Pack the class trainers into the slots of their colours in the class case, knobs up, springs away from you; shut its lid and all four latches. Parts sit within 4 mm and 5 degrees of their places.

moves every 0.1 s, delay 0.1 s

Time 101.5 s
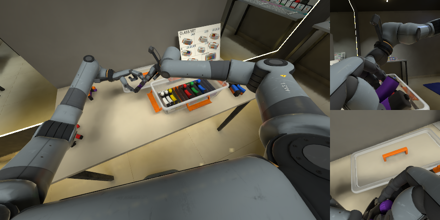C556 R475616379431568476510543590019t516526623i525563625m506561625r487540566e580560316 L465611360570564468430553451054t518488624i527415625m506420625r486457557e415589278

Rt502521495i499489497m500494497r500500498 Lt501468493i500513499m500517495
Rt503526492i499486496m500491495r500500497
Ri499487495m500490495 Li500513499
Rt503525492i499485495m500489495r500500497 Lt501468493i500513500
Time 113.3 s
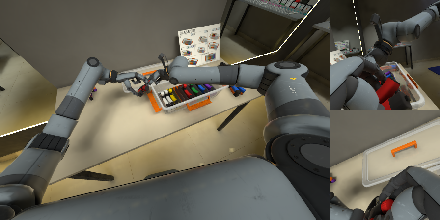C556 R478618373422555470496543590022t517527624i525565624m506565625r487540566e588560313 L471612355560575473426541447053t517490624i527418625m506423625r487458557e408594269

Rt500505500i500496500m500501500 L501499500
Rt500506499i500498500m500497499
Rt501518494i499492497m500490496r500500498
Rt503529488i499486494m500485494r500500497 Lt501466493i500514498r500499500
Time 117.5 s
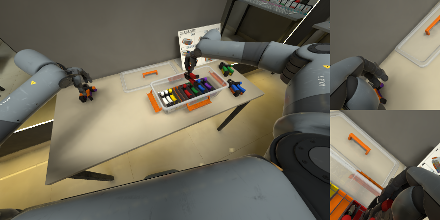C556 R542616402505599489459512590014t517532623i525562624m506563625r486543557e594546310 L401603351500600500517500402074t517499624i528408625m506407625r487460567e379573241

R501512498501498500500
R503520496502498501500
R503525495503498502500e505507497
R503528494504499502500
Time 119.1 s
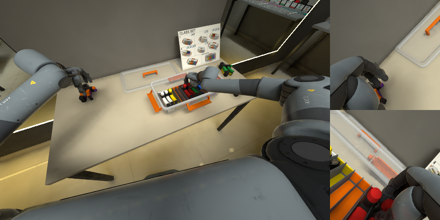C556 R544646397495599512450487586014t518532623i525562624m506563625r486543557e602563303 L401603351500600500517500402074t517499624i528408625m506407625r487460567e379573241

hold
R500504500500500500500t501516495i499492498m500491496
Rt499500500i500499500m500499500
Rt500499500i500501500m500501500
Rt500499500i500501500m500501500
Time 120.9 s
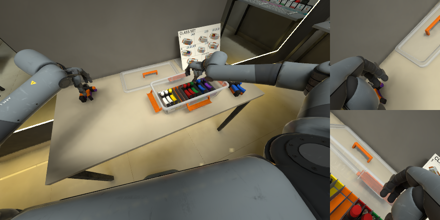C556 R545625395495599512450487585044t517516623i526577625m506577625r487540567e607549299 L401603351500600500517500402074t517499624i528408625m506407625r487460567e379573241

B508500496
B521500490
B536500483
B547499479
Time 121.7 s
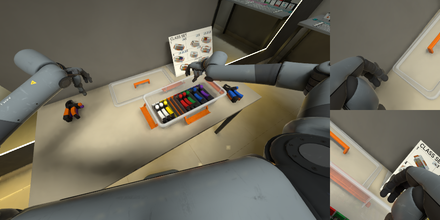C556 R545626395495599512450488585044t517516623i526577625m506577625r487540567e607549298 L401604351500600500517500401074t517499624i528408625m506407625r487460567e379573240

B532500485
R499498498 L500499497 B518500492
hold
hold
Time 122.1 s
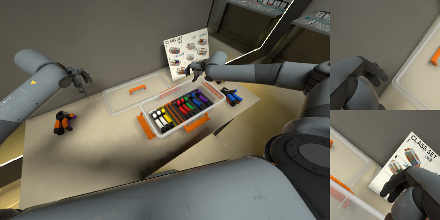C556 R545626395495599511450488586044t517517623i526577625m506577625r487540567e607549298 L401604350500600500517500402074t517499624i528408625m506407625r487460567e379573240

hold
hold
R501502502
hold
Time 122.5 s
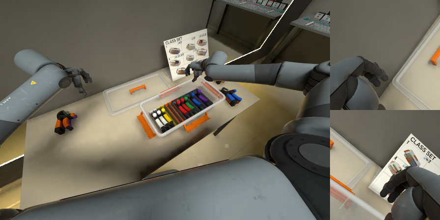C556 R545626395495599512450487585044t517516623i526577625m506577625r487540567e607549299 L401604351500600500517500402074t517499624i528408625m506407625r487460567e379573241

hold
hold
hold
hold
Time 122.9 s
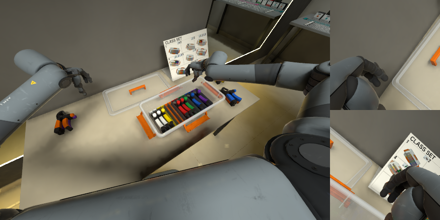C556 R545625396495599512450487585044t517516623i526577625m506577625r487540567e607549300 L401603351500600500517500402074t517499624i528408625m506407625r487460567e379573241

L493505497500504501500t500506500i501494500m500494500
L485510491501510502500t500511499i501491500m500489500
L473516482501517502500t500510499m500490500
L463523476501523503500i501495499
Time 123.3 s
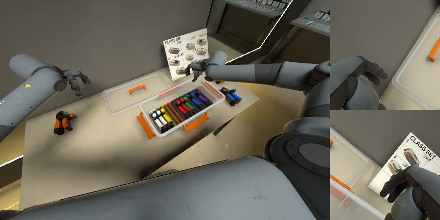C556 R545626395495599512450487585044t517516623i526577625m506577625r487540567e606549299 L395608347498600501502501400093t517508623i529399625m506398625r487460567e377571233

L457527473502526504500
L455529472502528504500
L455529473502528504500
L455528473502528504500
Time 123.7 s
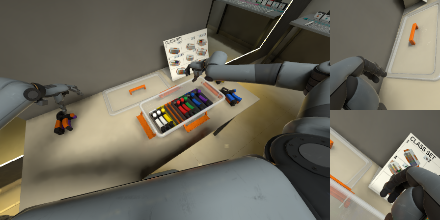C556 R545625395495599512450487585044t517516623i526577625m506577625r487540567e607549299 L375620335493600506462503408096t517510623i529397624m506396625r487460567e375566222

L456528472501529504500
L456529472501529505500
L457528474502527505500
L461526476501525504500
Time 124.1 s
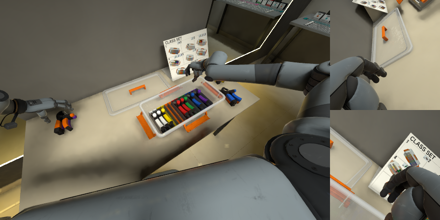C556 R545625395495599512450487585044t517516623i526577625m506577625r487540567e607549299 L355633323490599514427502431096t517510623i529397624m506396625r487460567e377572223

L472519481500520503500
L484512489500512502500
L492505495500506501500
L498501498
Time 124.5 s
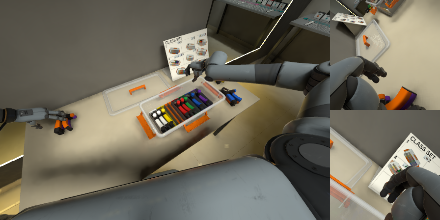C556 R545625395495599512450487585044t517516623i526577625m506577625r487540567e607549299 L346639318491598517415501448096t517510623i529397624m506396625r487460567e378575229

hold
hold
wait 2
L499500500
hold
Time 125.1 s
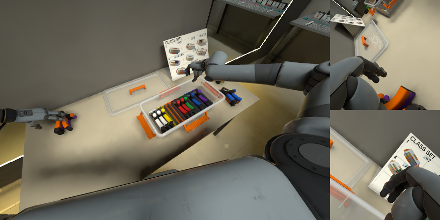C556 R545625395495599512450487585044t517516623i526577625m506577625r487540567e607549299 L346639318490598517414500448096t517510623i529397624m506396625r487460567e378575229

hold
hold
L499507502t500491501i499507501m500504500
L498516504500501500500
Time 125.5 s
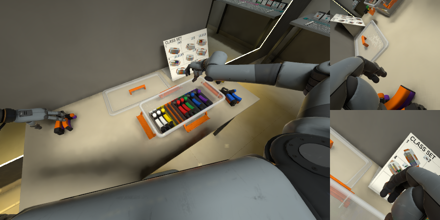C556 R545625395495599512450487585044t517516623i526577625m506577625r487540567e607549299 L346640318490598516414500448093t517508623i529399625m506397625r487460567e378576230

L498524506500502500500m500504500
L497528506t500495500i500503500m500505500
L498526505t500495500i500503500
L498520504500500501500t500495500i500503500m500505500
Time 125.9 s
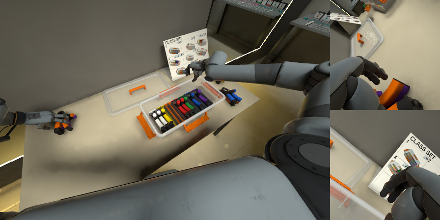C556 R545625395495599512450487585044t517516623i526577625m506577625r487540567e607549299 L345651320491598517414500450078t517499624i528406625m506403625r487460567e382581239

L499511502t500495500i500503500m500505500
L500504500t500495500i500503500m500505500
Lt500495500i500503500m500505500
Lt500496500i500503500m500505500
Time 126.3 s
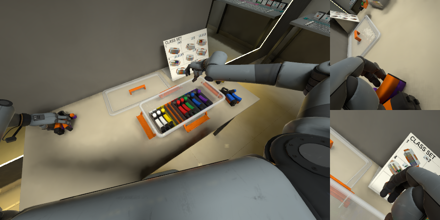C556 R545625395495599512450487585044t517516623i526577625m506577625r487540567e607549299 L345654321490598517414500450068t517494624i528409625m506409625r487460567e382582241

Lt500501500i500499500m500505500
Li500498500m500505500
Lm500505500
Lm500505500
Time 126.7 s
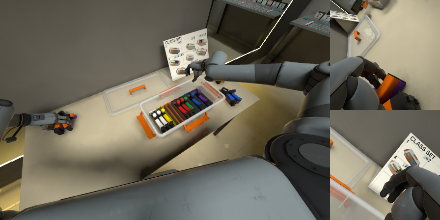C556 R545625395495599512450487585044t517516623i526577625m506577625r487540567e607549299 L345654321490598517414500450066t517494624i528408625m506415625r487460567e382582241

Li500499500m500501500
Lt501487500i500505500m500505499r500500499
Lt501473498i499512501m500511498r500500497
Lt502464494i499516500m500516496
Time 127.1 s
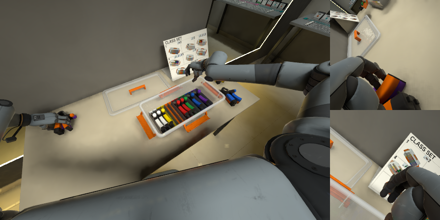C556 R545625395495599512450487585044t517516623i526577625m506577625r487540567e607549299 L345654321490598517414500450061t517491624i527410625m506416625r487460565e382582241

Lt502467494m500517496r500500497
Lt502467493i499517499m500520495r500500497
Lt503468493i499517499m500521495r500500497
Lm500521495r500500497
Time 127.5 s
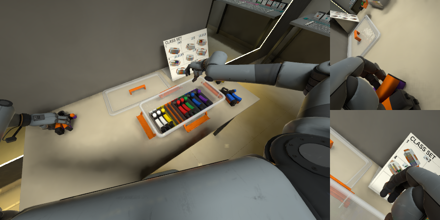C556 R545625395495599512450487585044t517516623i526577625m506577625r487540567e607549299 L345654321490598517414500450054t517487624i527413625m506418624r487460561e383582241

Lr500500497
hold
R497499499500501501500 L500498500r500499498
R491496496500502503500 L500497500
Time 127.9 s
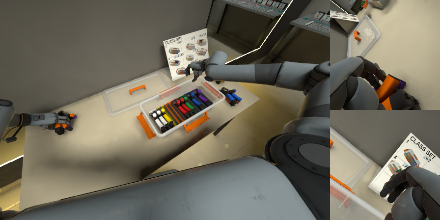C556 R544625395494599512450487586044t517516623i526577625m506577625r487540567e607549299 L345654321490598517414500450054t517487624i527414625m506419625r487459558e382582241

R482492492499503507500 L500491500
R472488489499504510500 L501481500m500519495r500499499
R465486486499506513500 L508473503501501498500
R462484484499507514500 L520470508502503496500
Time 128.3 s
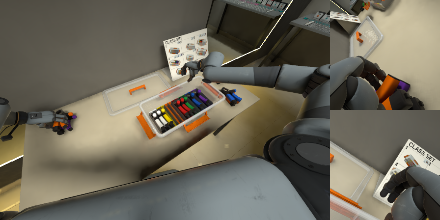C556 R532621391481598511459482589044t517516623i526577625m506577625r487540567e608553298 L346647322491598517413501450054t517487624i527414625m506419625r487458557e381580237

R461484484499506514500 L533473513503505493500e496494491
R461485485499506515500 L545479517504507491500
R461485485499507515500 L552484520505507489500
R460485484499507515500 L555486521505508488500
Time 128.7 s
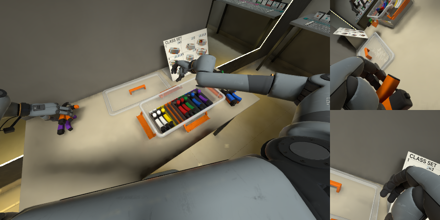C556 R514613384462591513473476593044t517517623i526577625m506577625r487540567e607561297 L365637329505597523410515459053t517487624i527414625m506419625r487458557e380580235

R460485484499507515500e492526501 L554485521505508488500
R461485484499507514500e489526502 L554485521506508489500
R461485484499506514500e486530502 L554486521506508489500
R460485484499506515500e482534502 L554486521505508488500
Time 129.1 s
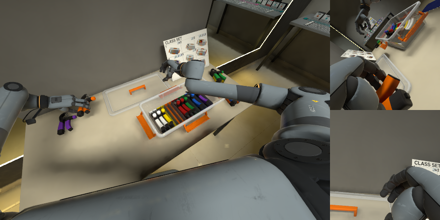C556 R496607377444581516489473596044t517517623i526577625m506577625r487540567e603573298 L390631339525593528410533472053t517487624i527414625m506419625r487458557e383585239

R460485484500507515500e477535502 L554485522505508488500
R460485484500507514500 L554486522505507489500
R461486485499506514500 L554486521505507489500
R462490488499505513500 L554486520506508489500e516509522
